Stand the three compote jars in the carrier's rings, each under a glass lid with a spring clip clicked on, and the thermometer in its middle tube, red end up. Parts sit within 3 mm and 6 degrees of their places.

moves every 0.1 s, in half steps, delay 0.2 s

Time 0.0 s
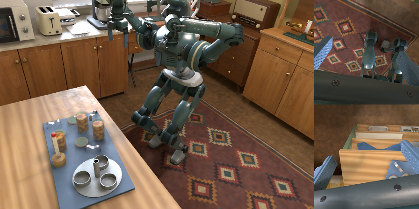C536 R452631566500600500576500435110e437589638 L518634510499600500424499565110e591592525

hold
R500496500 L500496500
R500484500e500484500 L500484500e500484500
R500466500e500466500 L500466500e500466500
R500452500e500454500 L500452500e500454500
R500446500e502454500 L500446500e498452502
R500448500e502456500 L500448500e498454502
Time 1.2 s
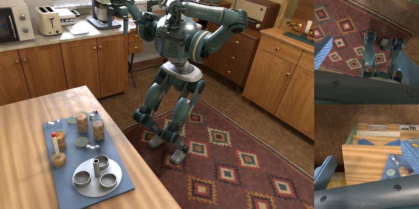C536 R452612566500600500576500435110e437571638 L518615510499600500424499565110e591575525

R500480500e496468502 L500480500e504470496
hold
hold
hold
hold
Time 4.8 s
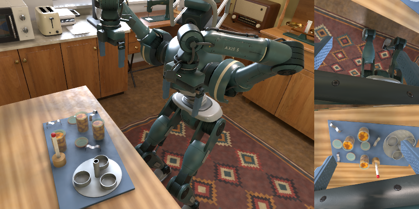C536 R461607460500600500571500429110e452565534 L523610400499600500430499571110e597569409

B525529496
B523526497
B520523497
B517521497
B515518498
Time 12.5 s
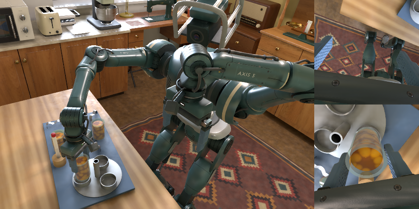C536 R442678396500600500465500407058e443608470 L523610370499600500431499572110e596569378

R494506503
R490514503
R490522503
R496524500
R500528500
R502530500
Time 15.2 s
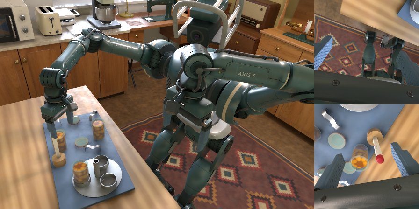C536 R418657423500600500465500406079e433598497 L523610370499600500431499572110e596569378

R455540553
R471570533
R486588516
R494584505
R500562500e495520492
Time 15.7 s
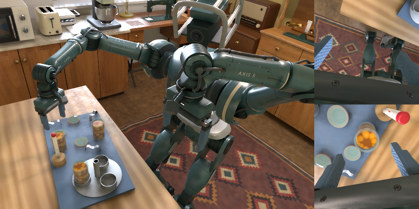C536 R407669436500600500465500406079e430604507 L523610370499600500431499572110e596569378

R502536498
R502514500
R500504500
hold
hold
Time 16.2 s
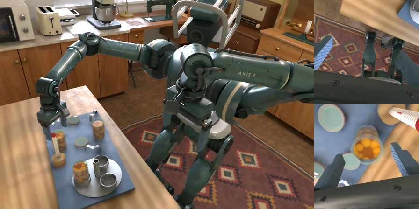C536 R407678436500600500465500406079e429608506 L523610370499600500431499572110e596569378

hold
R500512500
R498526500
R498536500
R498536500
R500532500
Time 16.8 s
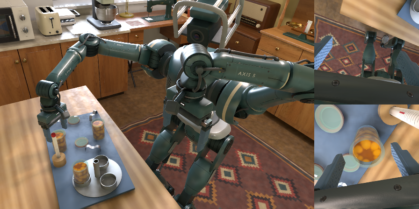C536 R407682436500600500465500406079e429610505 L523610370499600500431499572110e596569378

R500522500
R500512500
hold
hold
R500500500500500500472
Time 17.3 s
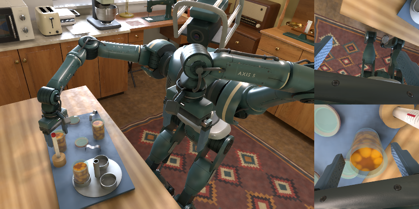C536 R407688436500600500465500406079e428612505 L523610370499600500431499572110e596569378

hold
hold
hold
hold
hold
R500488500
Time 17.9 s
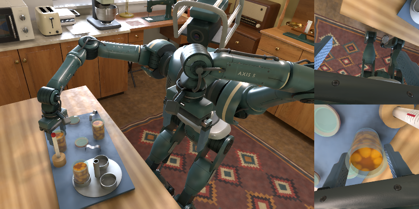C536 R407688436500600500465500406058e428612505 L523610370499600500431499572110e596569378

R500470500500500500490
R500442500
R500414500
R504402498e509456507
R508406497e511456505
R525426489e510464499
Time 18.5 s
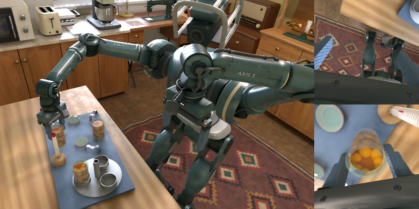C536 R407674436500600500465500406058e430605507 L522610370499600500431499572110e596569378

R546450481500504500500e510472495
R571470470e509476487
R589480463500506500500e510478479
R596484456500506500500e513478468
R596486454500506500500e516480460
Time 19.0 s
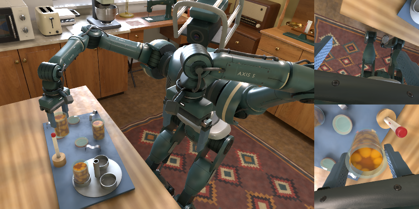C536 R419660431500600500463500407058e432598504 L522610370499600500431499572110e596569378

R595484448500504500500e519480452
R592484442500506500500e522482441
R586484437500506500500e527484435
R581486431500506498500e533488430
R579484427e540488425
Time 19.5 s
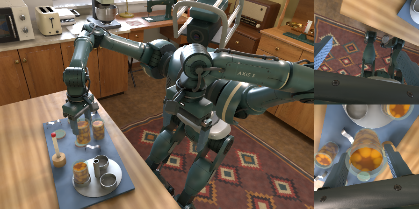C536 R443656418499600501457500410058e438593490 L522610370499600500431499572110e596569378

R575484426498504500500
R565492433498506500500
R552506444500506500500
R534530464500504500500
R518558482500504500500
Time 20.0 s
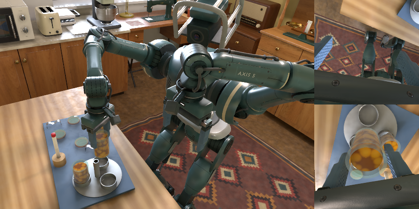C536 R463654399500600500453500412058e449592471 L523610370499600500431499572110e596569378

R505578493500506500500
R500588498
R500580500498504500500
R500558500
R498530500500502500500
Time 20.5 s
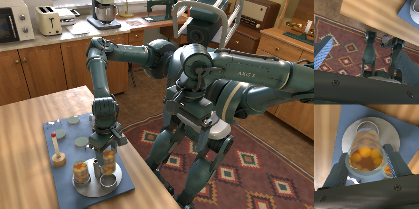C536 R466672396500600500450500413058e448601467 L522610370499600500431499572110e596569378

R500510500
hold
hold
hold
R498508500
R496518498e502504496
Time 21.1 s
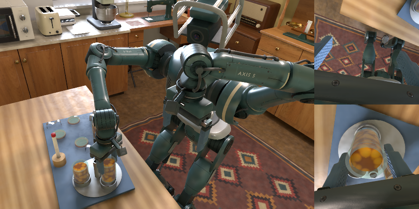C536 R466678396500600500449500414058e448603466 L523610370499600500431499572110e596569378

R496526498
R498526500
R500530500
R500528500
R502518500
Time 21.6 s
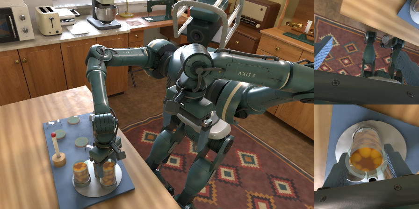C536 R466684396500600500449500414058e448606465 L523610370499600500431499572110e596569378

hold
hold
hold
R500498500
hold
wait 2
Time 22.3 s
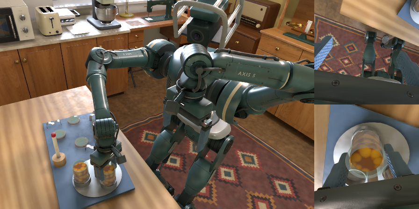C536 R466687395500600500449500414058e448607464 L523610370499600500431499572110e596569378

R500500500500500500510
hold
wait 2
R500500500
R500486500
R498468502500500500511
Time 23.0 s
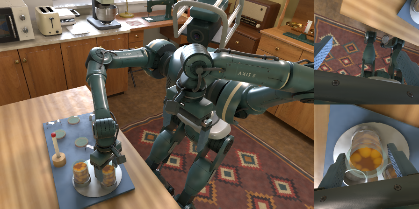C536 R466687395500600500449500414068e448607464 L523610370499600500431499572110e596569378

R495446515
R491434529500504500500
R481442552500514500500
R476462575500526500500
R469484590500532500500
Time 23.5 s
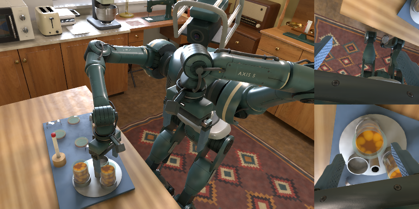C536 R464674401500600500445500416079e445599472 L523610370499600500431499572110e596569378

R468500596500532500500e465476586
R466508600502530500500e469480590
R466508600502530500500e474486593
R466506600500530500500e476494599
R466506598500530500500e482498598
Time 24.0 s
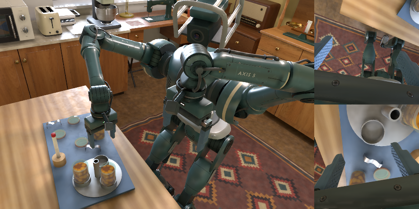C536 R455673427500600500424500435079e436593495 L523610370499600500431499572110e596569378

R466506598502530500500e488502600
R466508600502530500500
R469508590502526500500e492528599
R474508575502522500500e495536585
R483514550502518500500e496532559
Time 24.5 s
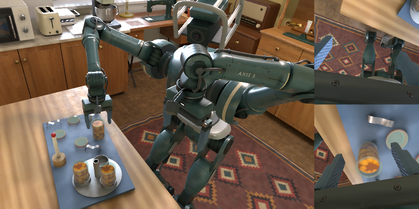C536 R446674452500600500410500457079e432596522 L523610370499600500431499572110e596569378

R491520525500514500500e497526526
R497516508
R498508502
hold
hold
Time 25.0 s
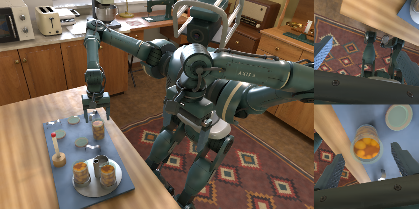C536 R444678459500600500406500467079e431602530 L522610370499600500431499572110e597568378

R500512500
R500526502500502500500
R500536502
R500538500e493524495
R498532498e493526495
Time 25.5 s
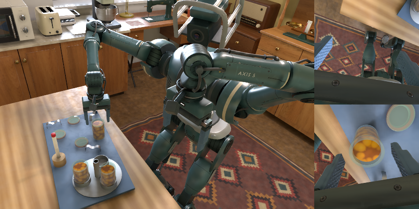C536 R444682459500600500405500467079e431603530 L523610370499600500431499572110e597568378

R498522500e496522498
R500510500e498510500
Re500504498
hold
R500500500500500500472
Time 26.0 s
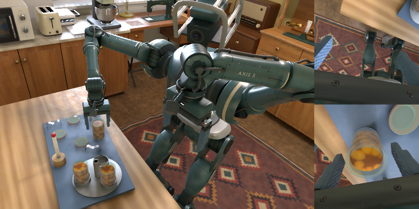C536 R444687459500600500405500467079e430608529 L523610370499600500431499572110e596569378

hold
hold
hold
hold
hold
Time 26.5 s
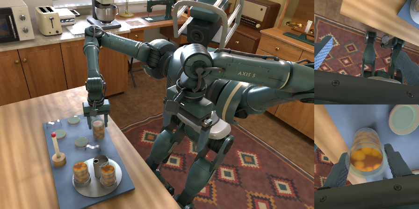C536 R444687459500600500405500467059e430608529 L523610370499600500431499572110e596569378

R500498500
R500484500500500500490
R502464496
R506448479500502500500
R510444463500506500500
R514458438500514500500
R520476420500520500500
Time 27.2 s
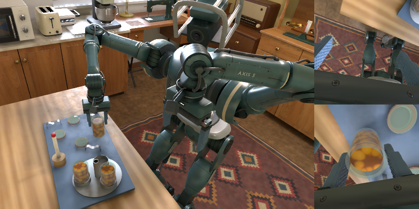C536 R445680457500600500405500469058e430604527 L522610370499600500431499572110e596569378

R522490407500522500500
R524494403500522500500e509484398
R524496403500520500500e516486400
R523496409498520500500
R520498421498518500500
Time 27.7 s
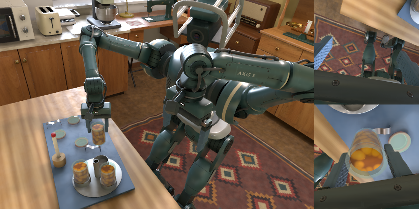C536 R450675434500600501401500486058e432600501 L522610370499600500431499572110e596569378

R516500438498516500500
R508508461500512500500
R504516481500508500500
R501514494
hold
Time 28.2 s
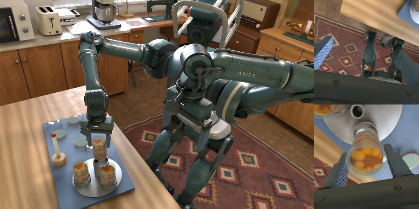C536 R454677418500600501400500500058e435601487 L523610370499600500431499572110e596569378

hold
hold
R498508502
R500518504
R500526502
R500526500
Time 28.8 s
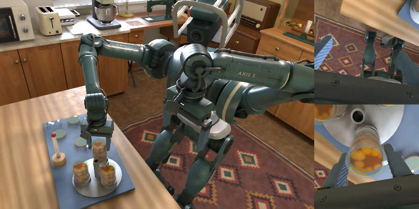C536 R454679418500600500400500501058e435603487 L523610370499600500431499572110e596569378

R500528500
R500528500
R500518500
hold
R500502500500502500500
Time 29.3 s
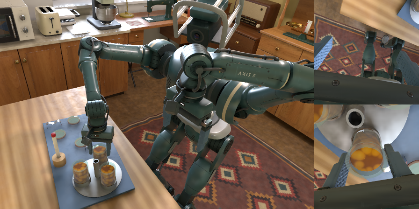C536 R454687418500600500400500501059e435606486 L523610370499600500431499572110e596569378

hold
hold
R500498500
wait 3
R500500500500500500510
hold
hold
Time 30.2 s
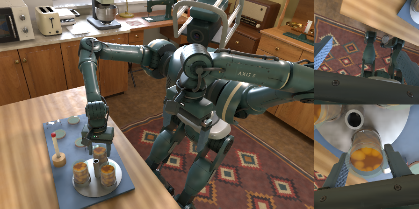C536 R454687418500600500400500502058e435606486 L523610370499600500431499572110e596569378

hold
hold
R500488500
R500470502
R498446504
R499432506500500500510
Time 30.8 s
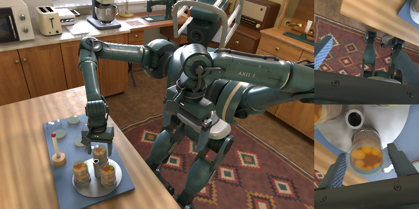C536 R454684418500600500400500502068e435605487 L523610370499600500431499572110e596569378

R494440519
R487464533
R477496553
R469526566
R459546571
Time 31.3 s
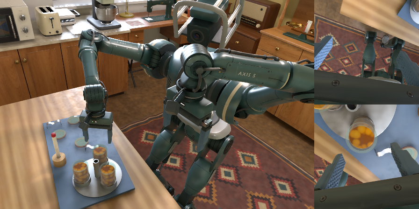C536 R451673425500600500400500502078e433600496 L523610370499600500431499572110e596569378

R451554568e484522562
R440556559
R431556549
R430554542
R435548533
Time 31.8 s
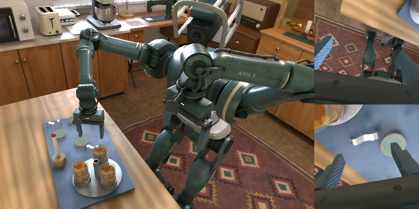C536 R437686441500600500400500502078e429606512 L523610370499600500431499572110e597569378

R456538521
R477534510
R492522503
hold
hold
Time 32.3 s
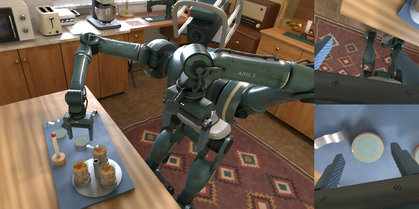C536 R428696446500600500400500502078e428612516 L523610370499600500431499572110e597569378

R500498500
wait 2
R500512500
R500522500
R500526500
R500522500
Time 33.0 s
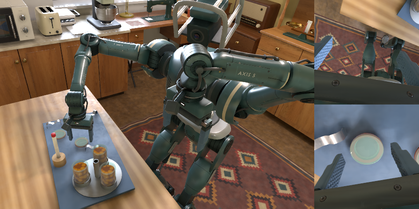C536 R427698446500600500400500502078e428613515 L523610370499600500431499572110e596569378

hold
hold
R500500500
R500500500500500500474
hold
hold
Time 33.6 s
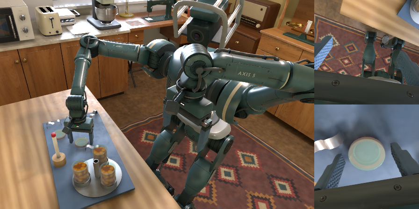C536 R427701446500600500400500502078e427614514 L523610370499600500431499572110e596569378

hold
hold
hold
R500488500500500500494
R500468500e503480506
R500440498e505466510
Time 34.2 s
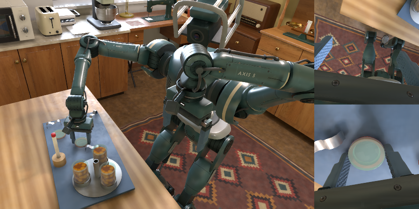C536 R427701446500600500400500502057e427614515 L523610370499600500431499572110e596569378

R502416498
R505404485
R510408463
R517428436
R525456413
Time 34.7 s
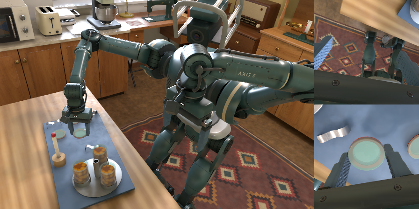C536 R428682444500600500400500502057e429605515 L523610370499600500431499572110e596569378

R528478399
R529490392
R531494392e529498396
R531494392
R528496401
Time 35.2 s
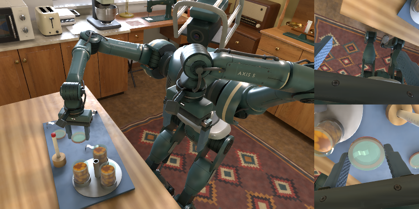C536 R435673420500600501400500502057e434603490 L522610370499600500431499572110e596569378

R525498413
R517504436
R508514463
R502518484
hold
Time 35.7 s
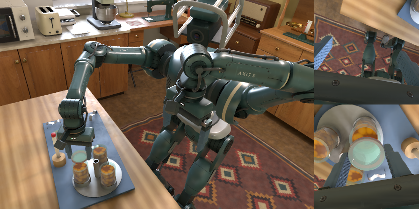C536 R441673398500600501400500502057e443606471 L523610370499600500431499572110e596569378

hold
hold
R498510500
R496520502
R496524502
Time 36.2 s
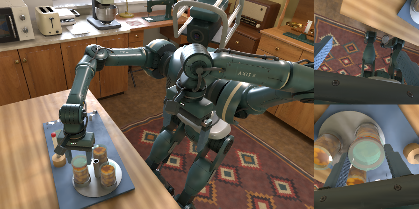C536 R441676396500600500400500502057e443607470 L523610370499600500431499572110e596569378

R498520500
hold
R500504500
hold
hold
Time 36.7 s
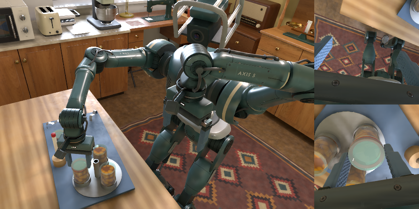C536 R441680397500600500400500502057e443609470 L523610370499600500431499572110e596569378

R500502500500500500511
hold
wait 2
R500490502
R501470506
R496460519500500500511
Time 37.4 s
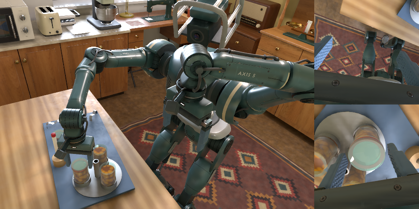C536 R441680397500600500400500502068e443609470 L523610370499600500431499572110e596569378

R490464541
R487482568
R481498588
R478512601e464484594
R477516607
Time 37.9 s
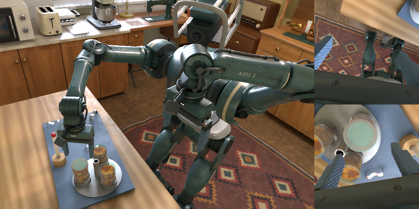C536 R439673407500600500400500502079e436604484 L523610370499600500431499572110e596569378

R475514607
R473516605
R467516606
R463516604
R459516603
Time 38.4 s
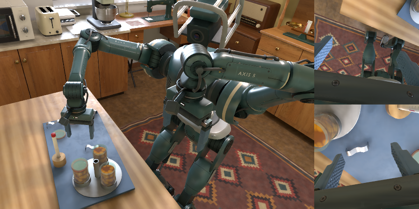C536 R432677435500600500400500502079e430603511 L523610370499600500431499572110e596569378

R456516601e506516596
R452516600e512518591
R448514598e517520587
R446518596e521524582
R445522592
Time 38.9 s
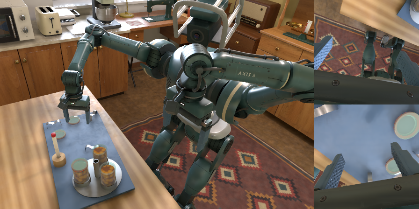C536 R420681462500600500400500502079e431608536 L523610370499600500431499572110e596569378

R454534579e518540558
R466554560
R480560536
R490550515
R496532504
